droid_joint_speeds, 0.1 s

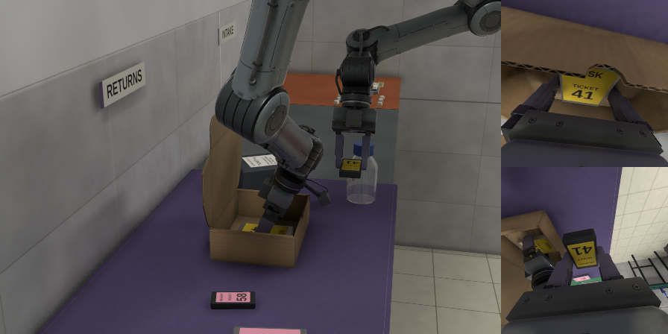R joints -35 43 -10 122 -69 -35 -7, 125 -204 162, -12 41 -90, -96 -27 0, 46. L joints 19 1 -96 66 14 -72 98, 278 -65 22, 41 12 -91, -27 96 0, 94. Torso joints 785. Base. Camera -318 1109 640, 44 -83 -33, -88 -47 0

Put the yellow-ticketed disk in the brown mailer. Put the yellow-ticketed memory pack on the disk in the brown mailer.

[0.01, 0.00, -0.01, 0.00, 0.00, 0.00, 0.00, 0.62, 0.06, 0.13, -0.02, 0.42, 0.06, -0.29, -0.06, 0.00, 0.001, 0.000, 0.000, 0.00]
